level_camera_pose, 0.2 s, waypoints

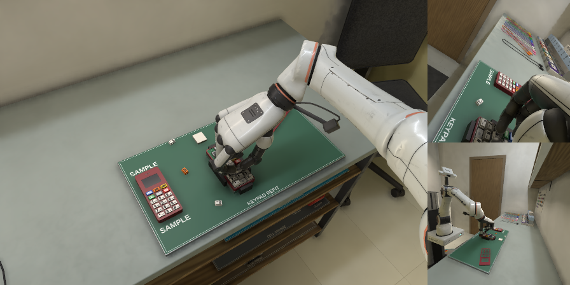R 83 647 451, -7 100 -3, -91 -7 -40, 0, tips 25 51 155, 26 81 157, 9 62 96, -14 59 85, -31 57 77. Base. Camera 688, 3 77 63, 100 -5 0
R521662363493600497409493460000t500500500i500500500m500500500r500500500l500500500 B500500500

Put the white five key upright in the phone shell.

R521663363493600497409493460000t501504498i501496498r500500501l501500500
